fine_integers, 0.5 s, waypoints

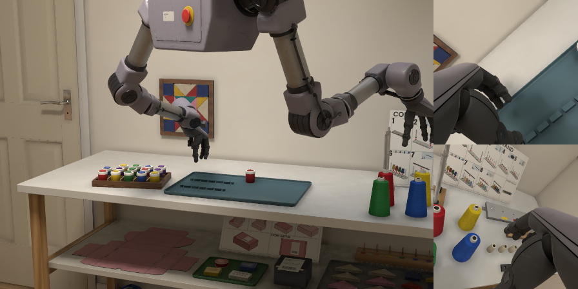R 575 -267 262, 0 0 -100, 100 0 0, 96, tips 15 -12 123, 26 105 124, 5 106 125, -16 106 122, -40 102 103. L 375 542 95, 0 0 -100, -90 -45 0, 45, tips 15 -17 125, 23 -77 126, 5 -76 125, -11 -40 66, -27 -38 60. Base. Camera -960 -1298 610, 60 78 -20, 79 -61 0
57526,-26740,26222,22211,22207,-10,9600,1501,-1205,12306,2592,10542,12444,500,10633,12532,-1610,10618,12174,-3972,10202,10319,37510,54167,9548,26701,-16536,-72,4472,1503,-1685,12485,2317,-7692,12604,500,-7622,12547,-1130,-3990,6563,-2710,-3790,5952,0,0,0

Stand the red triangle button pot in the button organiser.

57553,-26739,26242,22215,22214,2,9600,1499,-1201,12307,2592,10539,12445,500,10631,12533,-1610,10615,12175,-3972,10200,10320,48698,42654,9572,20761,-23568,18,4507,1511,-1639,12483,2363,-7724,12610,500,-7698,12543,-1153,-4004,6531,-2738,-3783,5961,-3,6,0
